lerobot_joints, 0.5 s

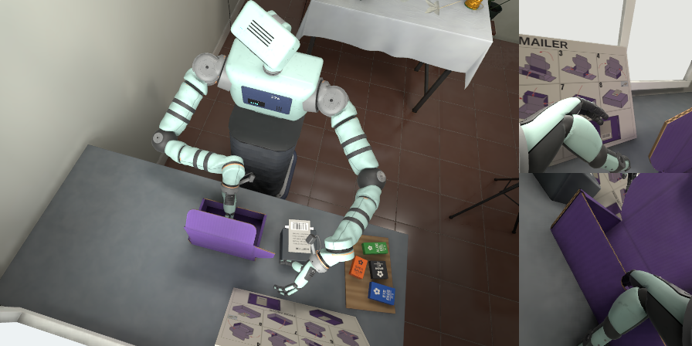R joints 71 34 -61 111 64 -113 101, 520 -26 810, 7 -14 -99, 97 24 4, 81, tips 12 -10 103, 17 90 104, 2 90 104. L joints 67 56 -35 73 107 -54 50, 700 206 936, 4 -77 -64, -100 -5 1, 62, tips 13 -2 105, 18 -76 105, 4 -76 105. Torso joints 160. Base. Camera 836 124 1863, -44 -7 -90, -27 96 6
{"right_j1.pos": 71.4, "right_j2.pos": 33.5, "right_j3.pos": -61.1, "right_j4.pos": 110.5, "right_j5.pos": 64.4, "right_j6.pos": -112.7, "right_j7.pos": 100.8, "right_grip.pos": 100, "right_thumb_x.pos": 12.3, "right_thumb_y.pos": -10.3, "right_thumb_z.pos": 103.2, "right_index_x.pos": 17.3, "right_index_y.pos": 89.6, "right_index_z.pos": 103.8, "right_middle_x.pos": 2.3, "right_middle_y.pos": 90.3, "right_middle_z.pos": 104.2, "left_j1.pos": 66.7, "left_j2.pos": 55.7, "left_j3.pos": -34.8, "left_j4.pos": 72.7, "left_j5.pos": 107.3, "left_j6.pos": -54.1, "left_j7.pos": 50.1, "left_grip.pos": 76, "left_thumb_x.pos": 12.6, "left_thumb_y.pos": -2.0, "left_thumb_z.pos": 104.6, "left_index_x.pos": 18.0, "left_index_y.pos": -76.0, "left_index_z.pos": 105.0, "left_middle_x.pos": 3.6, "left_middle_y.pos": -76.2, "left_middle_z.pos": 105.4, "t1.pos": 160.0, "forward.pos": 0.0, "left.pos": 0.0, "turn_left.pos": 0.0}

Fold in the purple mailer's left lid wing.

{"right_j1.pos": 71.3, "right_j2.pos": 33.2, "right_j3.pos": -61.2, "right_j4.pos": 109.5, "right_j5.pos": 65.1, "right_j6.pos": -112.6, "right_j7.pos": 100.7, "right_grip.pos": 100, "right_thumb_x.pos": 12.5, "right_thumb_y.pos": -10.4, "right_thumb_z.pos": 103.7, "right_index_x.pos": 17.6, "right_index_y.pos": 89.0, "right_index_z.pos": 104.1, "right_middle_x.pos": 4.8, "right_middle_y.pos": 89.0, "right_middle_z.pos": 106.2, "left_j1.pos": 69.4, "left_j2.pos": 52.4, "left_j3.pos": -38.2, "left_j4.pos": 73.7, "left_j5.pos": 99.7, "left_j6.pos": -50.9, "left_j7.pos": 56.6, "left_grip.pos": 76, "left_thumb_x.pos": 11.9, "left_thumb_y.pos": -1.7, "left_thumb_z.pos": 104.6, "left_index_x.pos": 17.9, "left_index_y.pos": -75.4, "left_index_z.pos": 105.7, "left_middle_x.pos": 3.7, "left_middle_y.pos": -76.8, "left_middle_z.pos": 105.1, "t1.pos": 159.2, "forward.pos": 0.1, "left.pos": 0.0, "turn_left.pos": 0.0}
